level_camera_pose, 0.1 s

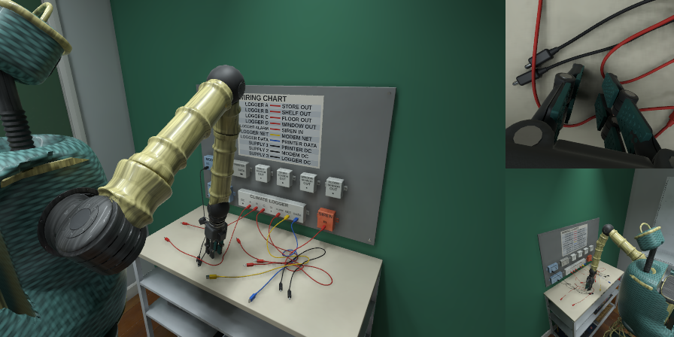R -185 737 1036, -17 97 17, 72 0 70, 28. Camera 766, -1 34 94, 100 2 0
R454684509483597517572500570028

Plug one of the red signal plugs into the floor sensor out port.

R454683509483597517572500570028
